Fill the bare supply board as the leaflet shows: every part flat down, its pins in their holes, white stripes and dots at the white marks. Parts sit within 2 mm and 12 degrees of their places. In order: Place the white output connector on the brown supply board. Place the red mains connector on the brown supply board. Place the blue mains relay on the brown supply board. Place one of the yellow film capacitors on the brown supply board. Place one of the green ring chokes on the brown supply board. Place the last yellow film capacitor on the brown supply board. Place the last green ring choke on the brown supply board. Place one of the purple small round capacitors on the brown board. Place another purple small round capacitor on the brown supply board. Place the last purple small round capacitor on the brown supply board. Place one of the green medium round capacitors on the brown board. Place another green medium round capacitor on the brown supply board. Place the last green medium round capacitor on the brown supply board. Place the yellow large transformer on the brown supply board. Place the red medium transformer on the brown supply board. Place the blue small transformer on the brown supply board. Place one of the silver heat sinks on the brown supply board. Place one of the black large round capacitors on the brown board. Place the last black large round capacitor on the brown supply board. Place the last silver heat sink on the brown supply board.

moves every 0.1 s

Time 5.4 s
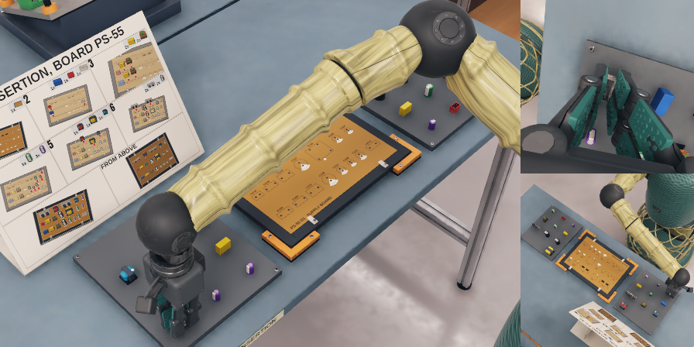C546 R470765424501600500429501571011e566677488

R505479507e509492506
R512476514e516488512
R521484524e523489521
R528494532e528492528
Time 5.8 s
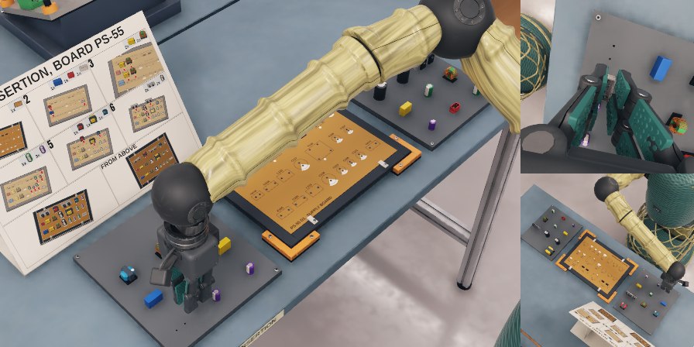C546 R477757432500600500429500571011e573672494

R533498540e534493533
R537498544e539494536
R539498545e542495536
R539498545e543496533
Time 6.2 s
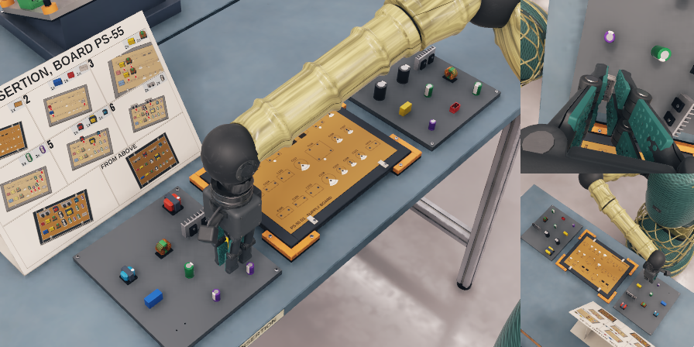C546 R493756451500600499429500571011e590669510

R538498545e544498532
R539499546e545500530
R539499546e547501529
R539498546e548503527
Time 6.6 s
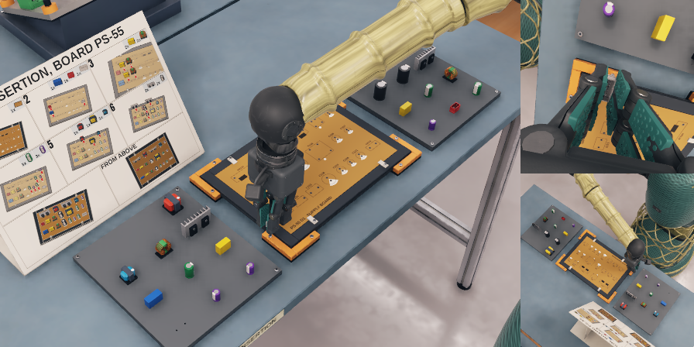C546 R510756471500600499429500571011e611669523

R539498546e549504524
R539499546e550506522
R539499546e550507520
R539500546e550508518
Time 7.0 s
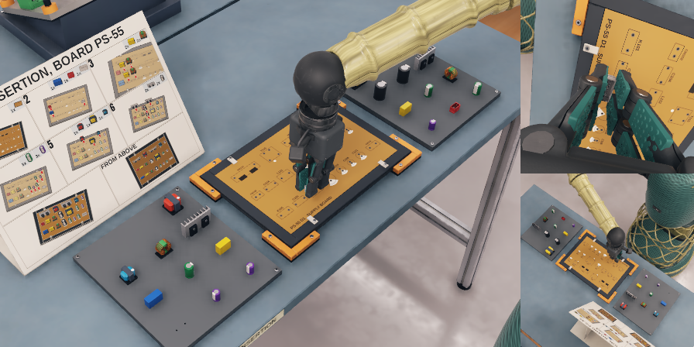C546 R527755491500600499429500571011e634672534

R538501546e549510516
R538501545e549511514
R539501546e550512512
R538501545e548513510
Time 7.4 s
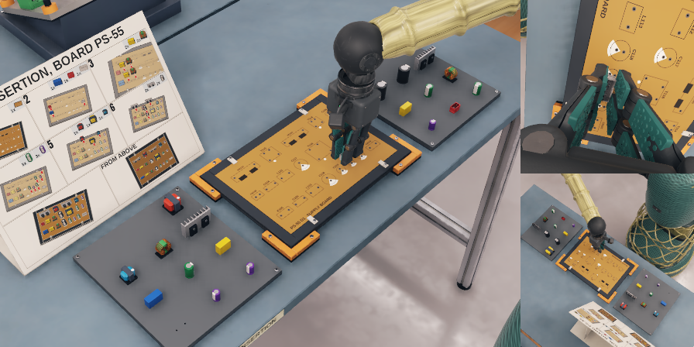C546 R544756511500600499429501571011e656677541

R535502541e543513507
R530503536e537512505
R522508527e526512504
R514513518e516510504
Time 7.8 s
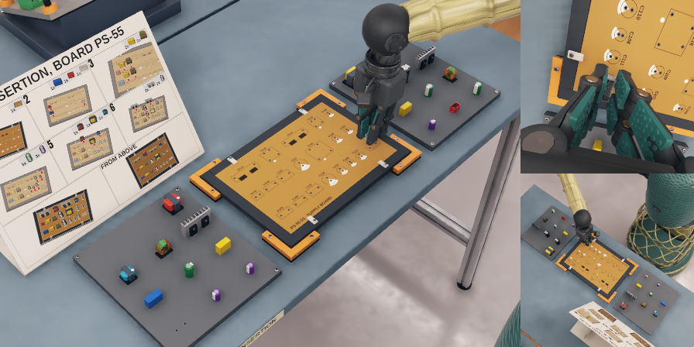C546 R555758524500600499429501571011e673683543

R507511509e507506502
R501506503501500500500e501502501
Re499501501
hold
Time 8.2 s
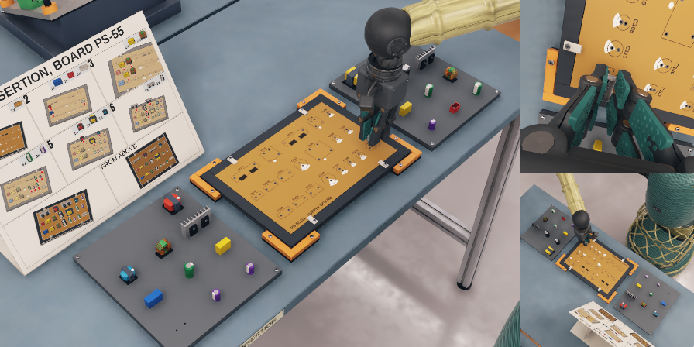C546 R557761527500600500429500571011e674685544

R500500499
hold
hold
R500500500
R500502499
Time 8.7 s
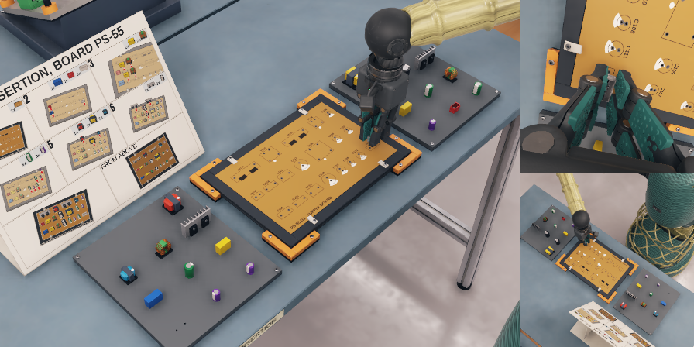C546 R557761527500600500429500571011e675685544

R500505498
R499506498
R499504498
R500502499
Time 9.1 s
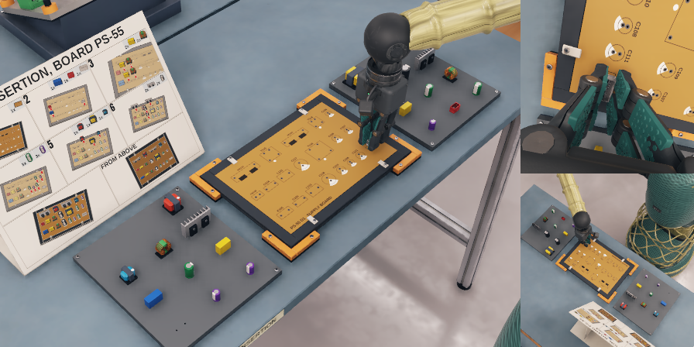C546 R557763526500600500429500571011e674685544

R500501500
hold
R500500499
R500502499
R500504500
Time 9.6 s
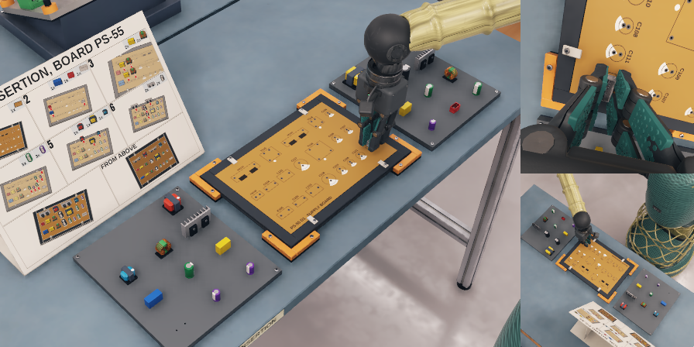C546 R557764526500600500429500571011e674685544

R500504500
hold
hold
R500501500500500500510
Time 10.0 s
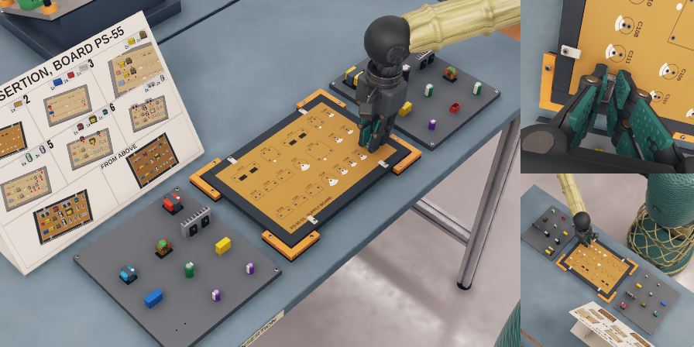C546 R557765526500600500429500571011e674686545

R500501500500500500508
hold
hold
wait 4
R499500499
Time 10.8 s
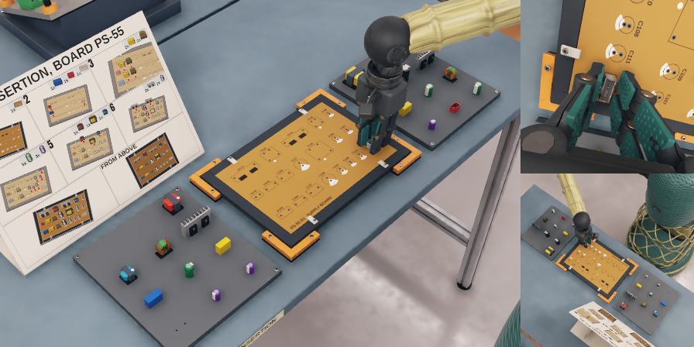C546 R557765526500600500429500571019e674686545

hold
hold
hold
R500497500
R499493500
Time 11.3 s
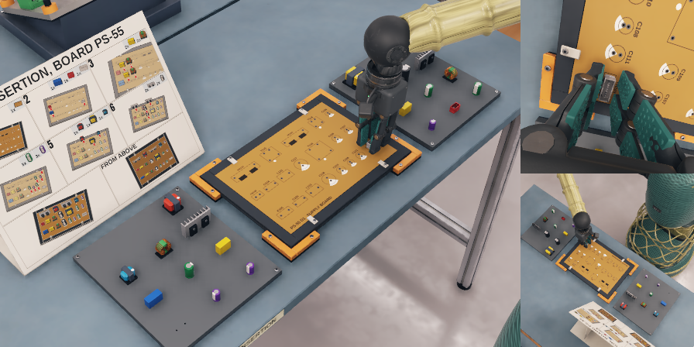C546 R557764526500600500429500571019e674685544

R499489499
R501486500
R507483504e510499498
R515482508e518502498
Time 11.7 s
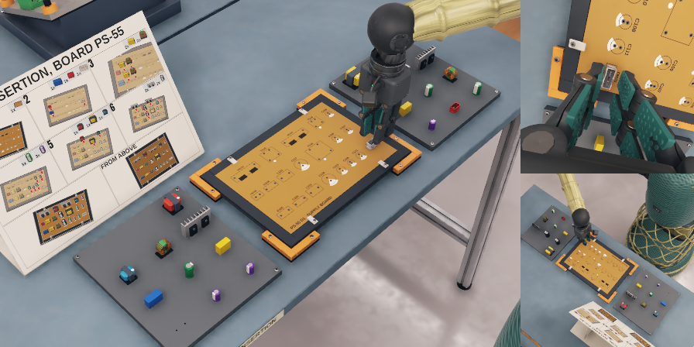C546 R559758527500600500429500571020e676684543

R526487515e529506498
R535493521500500500504e538509497
R542497526e544514496
R546498529500500499507e547518495
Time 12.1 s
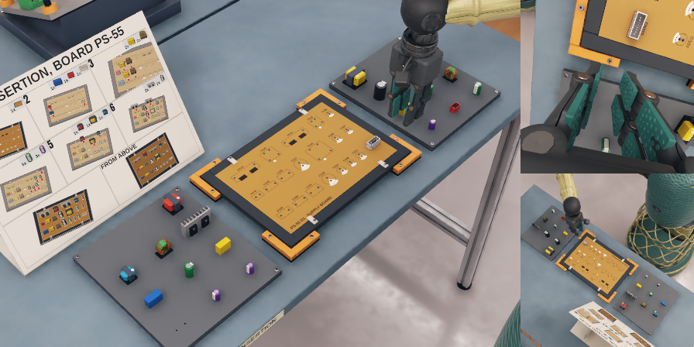C546 R575755537499600500429500571026e692688542

R548500529e548521494
R548503529e547522492
R544505527e541522492
R538507523e535520492
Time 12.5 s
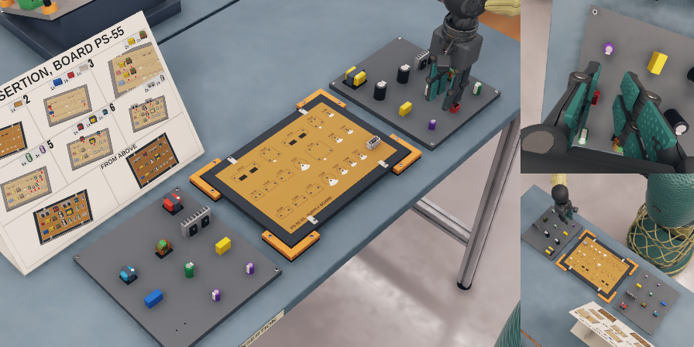C546 R595756550500600499429500571027e713698539

R528513517e524516494
R518517511e515514497
R508513506e508508499
R502506501e503503500
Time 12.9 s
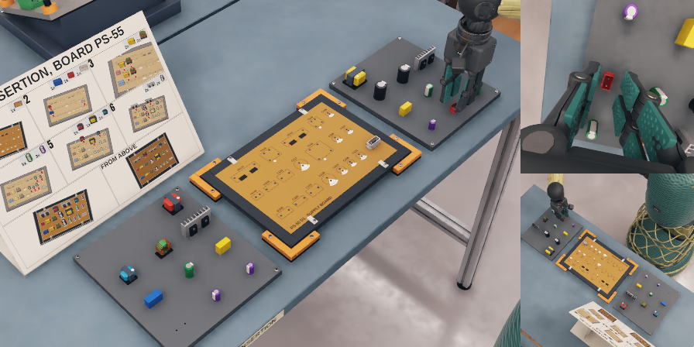C546 R602762554500600499429500571027e721704537

R500502499
hold
hold
hold
R499505500
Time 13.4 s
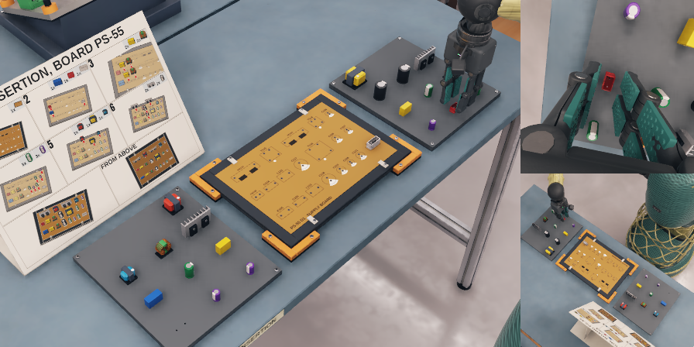C546 R602762554500600500429500571026e721704537

R498510500
R498510499
R499506499
hold
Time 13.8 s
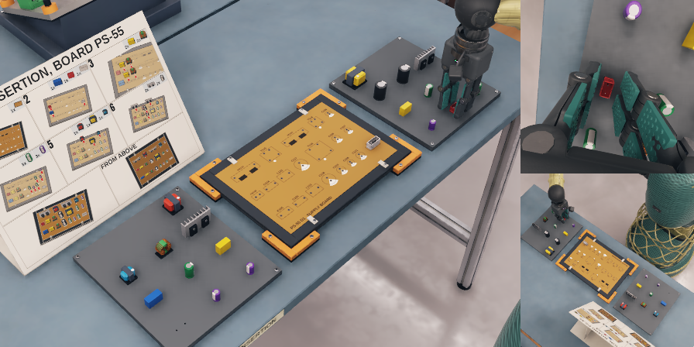C546 R601766554500600500429500571026e720705538

R500500500
R500500500500500500474
hold
hold
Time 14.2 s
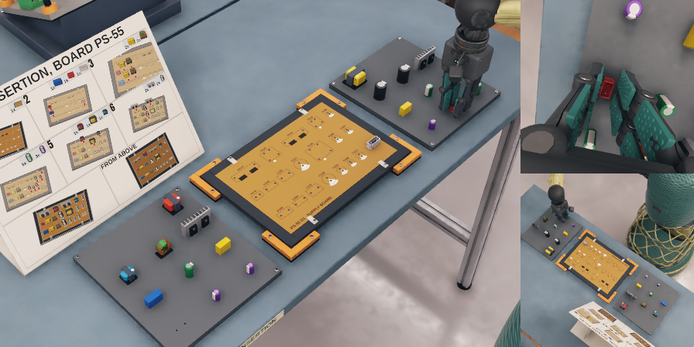C546 R602767554500600500429500571011e720705538

hold
hold
hold
R500494499
R498487498
